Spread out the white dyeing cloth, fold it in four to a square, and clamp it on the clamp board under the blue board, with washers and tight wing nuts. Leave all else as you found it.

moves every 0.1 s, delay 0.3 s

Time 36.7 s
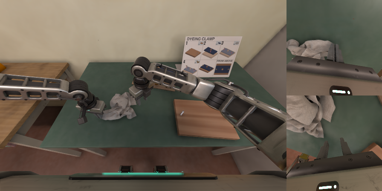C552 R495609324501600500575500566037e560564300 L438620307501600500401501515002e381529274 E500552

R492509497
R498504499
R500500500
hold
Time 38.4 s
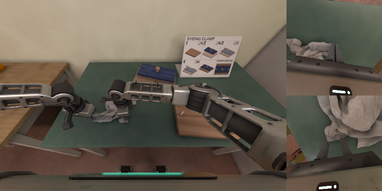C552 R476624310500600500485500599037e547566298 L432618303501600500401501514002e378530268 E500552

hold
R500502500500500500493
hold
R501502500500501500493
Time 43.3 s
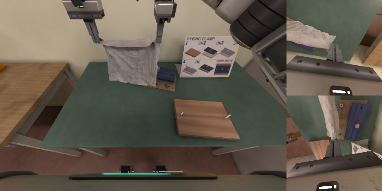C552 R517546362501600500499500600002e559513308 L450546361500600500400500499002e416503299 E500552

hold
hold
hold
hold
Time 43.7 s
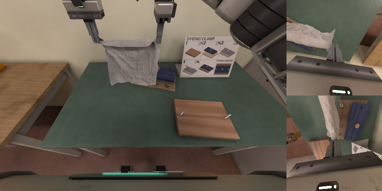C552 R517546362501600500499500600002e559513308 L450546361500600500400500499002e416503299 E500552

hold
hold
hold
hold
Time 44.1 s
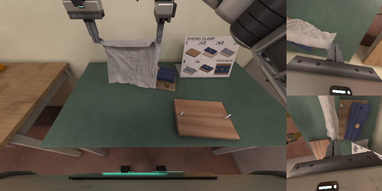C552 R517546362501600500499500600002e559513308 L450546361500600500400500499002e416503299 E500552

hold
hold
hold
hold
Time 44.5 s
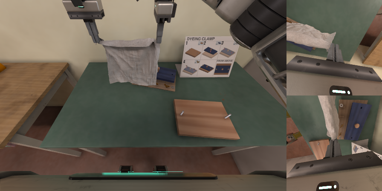C552 R517546362501600500499500600002e559513308 L450546361500600500400500499002e416503299 E500552

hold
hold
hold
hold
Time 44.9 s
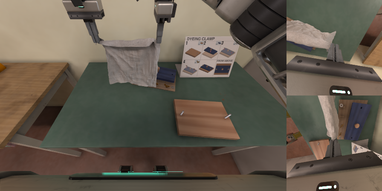C552 R517546362501600500499500600002e559513308 L450546361500600500400500499002e416503299 E500552

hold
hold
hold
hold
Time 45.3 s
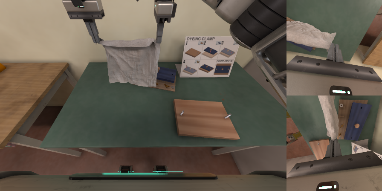C552 R517546362501600500499500600002e559513308 L450546361500600500400500499002e416503299 E500552

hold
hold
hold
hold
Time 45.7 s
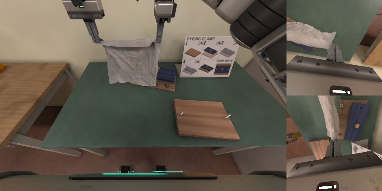C552 R517546362501600500499500600002e559513308 L450546361500600500400500499002e416503299 E500552

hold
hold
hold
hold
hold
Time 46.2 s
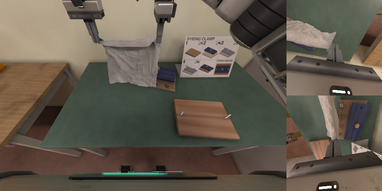C552 R517546362501600500499500600002e559513308 L450546361500600500400500499002e416503299 E500552

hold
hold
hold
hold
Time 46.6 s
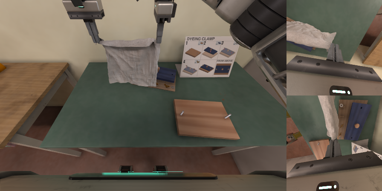C552 R517546362501600500499500600002e559513308 L450546361500600500400500499002e416503299 E500552

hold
R497510503500501500500 L495511504
R494520507 L490522507
R493526508 L488527507500501499500
R494526504500500501500 L489526503
R498527491 L493527491
R501528479e528517500 L497528479
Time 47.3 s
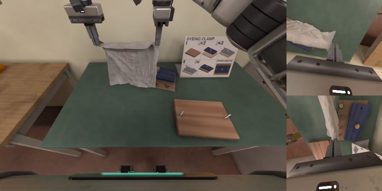C552 R515552363501600500500500600002e557517309 L447552363500600500400500499002e414507300 E500552

R502527471 L499527469e473505485
R501526467 L499526464
R501526465 L499526461
R501526466 L500527459
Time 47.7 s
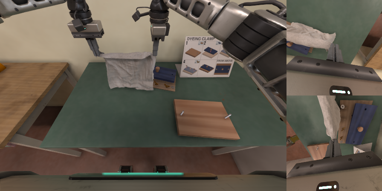C552 R514565357500600500500500600002e566524308 L445565356500600500400500500002e405510295 E500552

R501529467 L500529459
R501532467 L500532461
R501534467 L499534462
R501535468 L500535461
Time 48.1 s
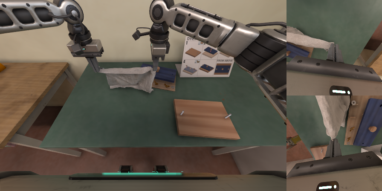C552 R514575344500600500500500600002e576532306 L445575341500600501400500500002e394514288 E500552

R501535467e512516493 L500535461e488510488
R501534467 L500534461
R501532466 L500533460
R501532465 L499532459
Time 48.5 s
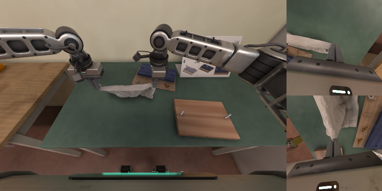C552 R514590330500600500500500600002e582541303 L445590324501600500400501500002e387520282 E500552

R501531465 L499531459
R500530464 L500530459
R501529465 L500529460
R501527465 L500527462
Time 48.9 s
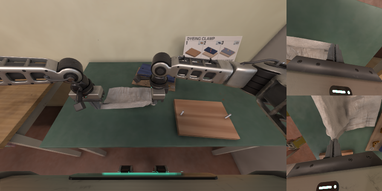C552 R515604315500600500500500600002e586549300 L445604307501600500400501500002e383526277 E500552

R501525465 L500525463e498511496
R500523467 L500523465e499515495
R500521474 L500521473e498519493
R500520483 L499520482e499518494
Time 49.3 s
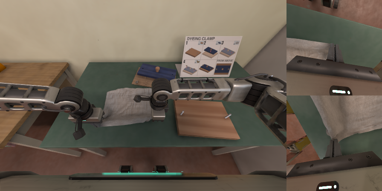C552 R515616299500600500500500600002e587557296 L445616290501600500400501500002e381532274 E500552

R500519491 L499519491
R501517497 L499517497
R501510499 L499511499
R501504500
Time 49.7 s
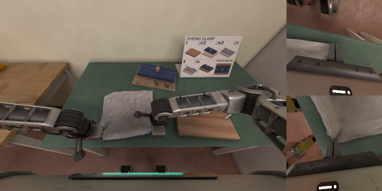C552 R515626289500600500500500600002e586562293 L445626279501600500400501500002e381539272 E500552

hold
hold
L497501500499500501510
L495501500499500501523
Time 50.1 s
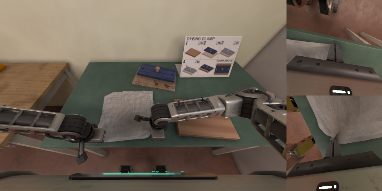C552 R514629289499600500500500600002e586564292 L445629279501600501400501500002e381540272 E500552

L494501500
L494501500500500500512
L493501500
L494499501
L497489502
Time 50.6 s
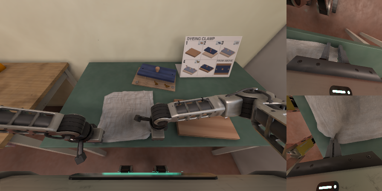C552 R515629289499600500500500600002e586563293 L443629279500600500400500500036e380540271 E500552

R501500500 L501477504500499500500
R501497498 L509472510500496500500
R500493496 L516475518500491500500
R499491492 L527482529500484500500
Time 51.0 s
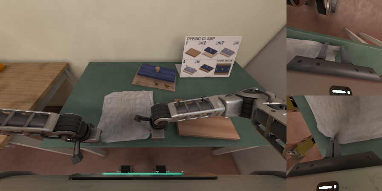C552 R515629289500600500500500600002e586563292 L442624280500600500400500499037e378537268 E500552

R498491486 L536489538499478500500
R498494481 L541492541499476500500
R498497480 L541492541500476500500
R499498487 L541492541500475500500
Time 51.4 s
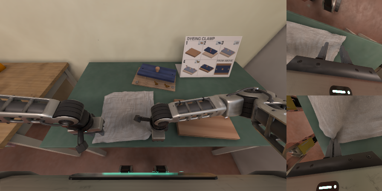C552 R515626286500600500500500600002e586563293 L450616289500600500402500482037e386536280 E500552

L541493541500475500500
L542495541500475500500
L542497540500475500500
L542499540501473500500
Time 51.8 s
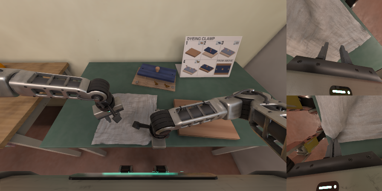C552 R514624280500600500500500600002e585565292 L468613307500600499415499447037e403538296 E500552

L543502539501471500500
L544505538501471500500
L544506538501471500500
L544506539501470500500
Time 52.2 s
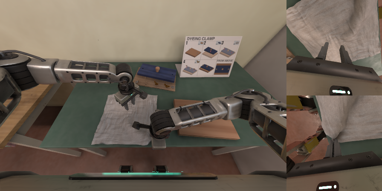C552 R514624280500600500500500600002e585565292 L487612324500600499442499418037e423541305 E500552

L542507537501472500500
L532510530501481500500
L520511521502490500500
L509507511
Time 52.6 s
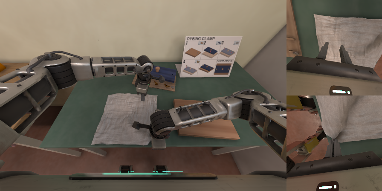C552 R514624280500600500500500600002e585565292 L508614342500600498488498401037e448545307 E500552

L502503504
L499501502
hold
hold
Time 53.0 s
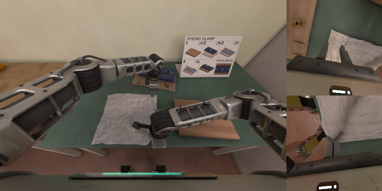C552 R514624280500600500500500600002e585565292 L514617347500600499497499400037e458546306 E500552

hold
R506504500500503500500e506497499 L483495492
R512508500500505500500 L467491485
R512509501500504499500 L457492481
R508509500500503499510 L455495479499500500503
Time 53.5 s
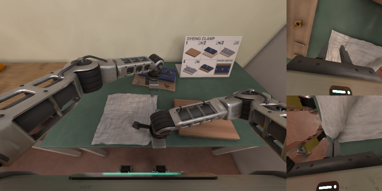C552 R515625280500600500501500600002e586564292 L512617346500600500497500400037e453546306 E500552

R504507499500502500507 L453498479499501500500
R501504497500501500513 L452499478
R500502496500500500500 L451499478
R500501495500500500520 L451500478
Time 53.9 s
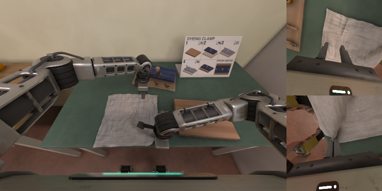C552 R519628280500600500506500600012e589565290 L495614339500600500497500400040e430544306 E500552

R500501495 L452500478500501500500
R500500495499500500506 L453500478500501500504
R500494495 L453499478e460492474
R500487497 L452500479e462491471
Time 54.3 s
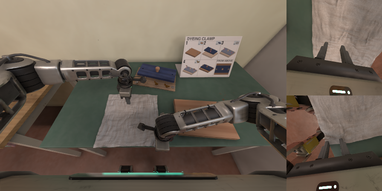C552 R519629278500600500507500600032e589565289 L474614330501600500496500400040e408542298 E500552

R500477502 L453500480e464491468
R500472509 L457501481500501500500
R499478524 L471506487
R499487539500500499504 L487512494
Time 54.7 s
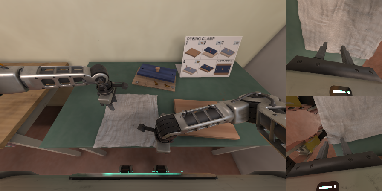C552 R519625277500600499507501600038e590564290 L454614320501600500495500400044e391538285 E500552

R499492548 L497509499499500501500
R498493550
R498494550 L500500500
R498496546
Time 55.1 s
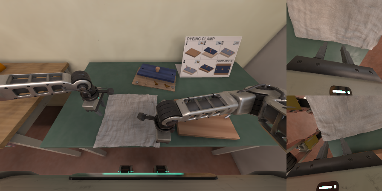C552 R518617289501600499507501600042e590557294 L443617316501600500494500400044e386538279 E500552

R499503530
R500510513501499500503
R500509503
hold
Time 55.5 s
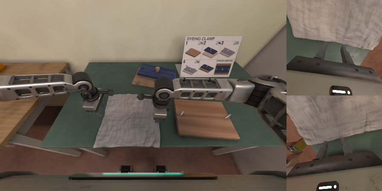C552 R518615309501600499507501600042e588554297 L443617316500600500494500400044e386538279 E500552

hold
hold
R499510501500499501500 L505510495500498500500
R498519502500497501500 L509520491500496500500
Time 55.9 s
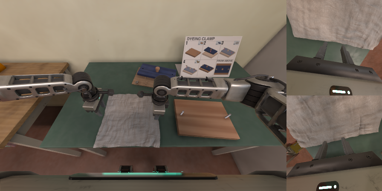C552 R517617311501600500506500600045e587555297 L443617316500600500494500400044e386538280 E500552

R498523502500497501500 L509523491
R498522500500498500500 L505521495501498500500
R499517500501499500500 L502517497
R500511500 L501512499
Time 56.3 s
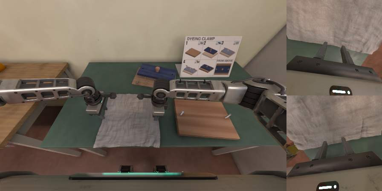C552 R517625312499600499503501600045e586557296 L447625313500600500498500400044e388542281 E500552

R500506500 L501506500
hold
R501502500500500500497 L500502500
R501502500500500500493 L500502500500500500493
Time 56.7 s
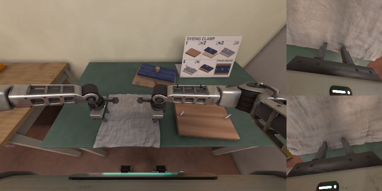C552 R516629312499600500502500600045e586560295 L447629313500600500499500400044e389545281 E500552

hold
R500502500500500500493 L500502500500500500493
hold
R500502500500500500493 L500502500500500500493
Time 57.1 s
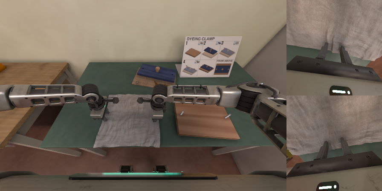C552 R517629312499600500502500600039e586560295 L447629313500600500499500400037e389545282 E500552

hold
R501502500500500500493 L500502500500500500493
hold
R501502500500500500493 L500502500500500499493
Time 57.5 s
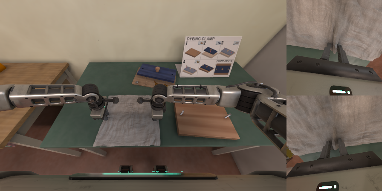C552 R516629312499600500502500600025e586560295 L447629313500600500499500400023e389545282 E500552

hold
R500502501500500500496 L500502500500500500497
hold
R501502500500500500497 L500502500500500500497
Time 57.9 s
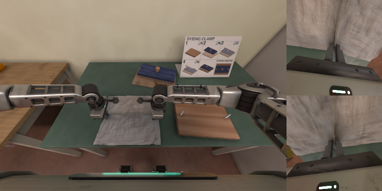C552 R517629312499600500501500600005e586560295 L447629312500600500499500400003e389545281 E500552

hold
hold
hold
R500481498499500499500e502489505 L499481499
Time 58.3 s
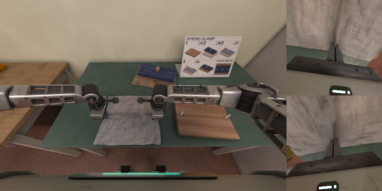C552 R517629312499600501501499600002e586560295 L447629312500600501499501400002e389545281 E500552

R500460496499500499504e504480508 L499460497499500500504
R500449496 L500450496
R501450495 L500451495
R500453492 L500453492
R500456486499500499500 L500456486e491481491
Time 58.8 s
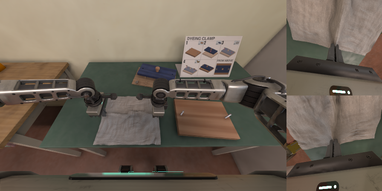C552 R517612310500600500501500600002e587553297 L447612311500600500499500400002e386539279 E500552

R500460478 L500460478e491483489
R500464472 L500464472e489485486
R500469468e499492503 L500469468e491488485
R500476469e497489504 L500476469
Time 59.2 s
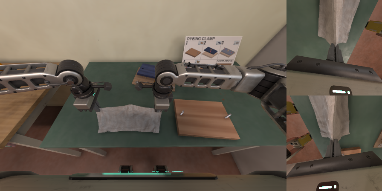C552 R517596304500600500501500600002e588545299 L447596305500600500499500400002e382531275 E500552

R500495482 L500495481
R499514498 L500514498
R499528513 L500527514
R500534524 L500533524
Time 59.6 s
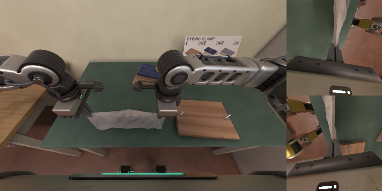C552 R517586293501600500501500600002e588541301 L447587294500600500499500400002e379528270 E500552

R501535531 L500535531
R501533535 L500534535
R500532538 L500532538
R499532538 L501532538e515510519
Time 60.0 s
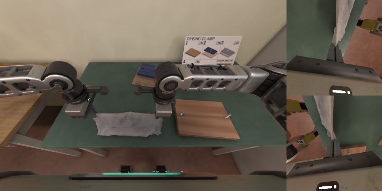C552 R517602304501600499501501600002e588547299 L447602304500600499499499400002e382533275 E500552

R500531536 L500531537e516508519
R500529535 L500529535e517512517
R500526533 L500526532e516511515
R500525530 L501524531e516510514
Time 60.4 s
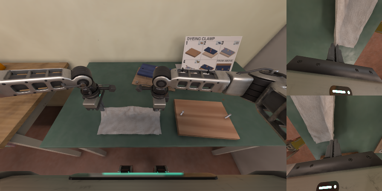C552 R517615320501600499501501600002e585552299 L447615320500600499499499400002e388537283 E500552

R500524529 L501523530
R500521527 L500521527
R500513516 L500513516
R500504506
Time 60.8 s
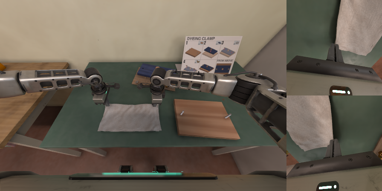C552 R517625331501600499501501600002e579555300 L447625332500600499499499400002e396543289 E500552

L500500500
L500500500
R500500500500500500514 L500501500500500500514
hold
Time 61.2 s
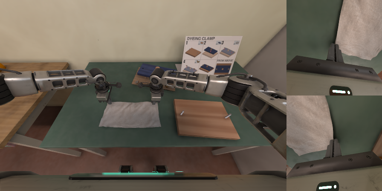C552 R517628336500600499501501600002e577557300 L447628336500600500499500400002e399544291 E500552

hold
hold
R500500501 L500499501
R500499506 L500498506
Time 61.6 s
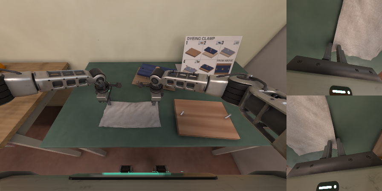C552 R517628336500600499501501600016e577556300 L447628336500600500499500400016e399545291 E500552

R499495512 L500496512
R499483513 L501485513
R498473507500503500512 L502474511500497500511
R491476490500518500500e502490503 L508476504500483500500
R484487473500535500517 L515486497500467500513
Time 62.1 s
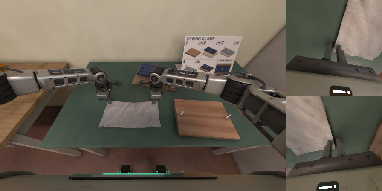C552 R517625339501600499501501600016e576555301 L447625340500600500499499400016e400544292 E500552

R479494462500544500500 L520492493500456500500
R477496458501548500513 L522496492500452500514
R476497457500549500500 L523497491500450500500
R476497457500549500513 L523497491500449500513
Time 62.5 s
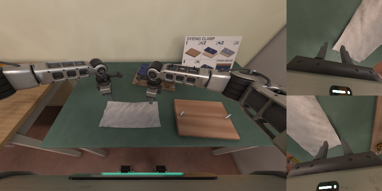C552 R510618328500600500551500586053e576554301 L454618339500600500549500413053e401542294 E500552

R477497458500549500500e485517495 L524497490500449500500
R476498459500548500505e482518495 L524498491500451500505
R473500468500538500500 L527500493500463500500
R468502479500525500500 L530503496500477500500
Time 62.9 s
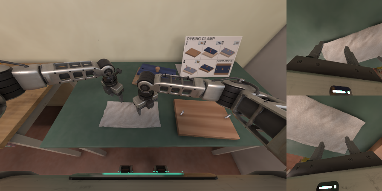C552 R501616312500600500592500539067e572562299 L463617336500600500592500461067e405544296 E500552

R464504490500512500500 L535505498500488500500e528504513
R465506496500504500500 L535506499
R478504499 L522503500
R492502500 L507502500
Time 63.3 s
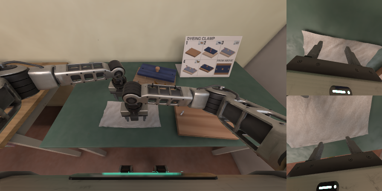C552 R487617302501600501600499500072e559568298 L476617334500600500600500499072e414546300 E500552

hold
hold
R501512500499500501500 L500511499500501500500
R501523500 L501522499500502500500
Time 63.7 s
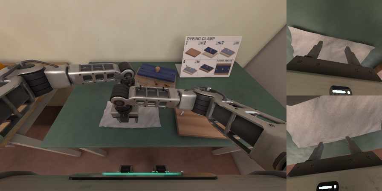C552 R481618302500600501600500499072e553568297 L482618334500600500600500500072e419547302 E500552

R501525500 L501524499
R500520500500500500497 L500519500500500500497
R500514500 L499514500
R500508500 L500509500
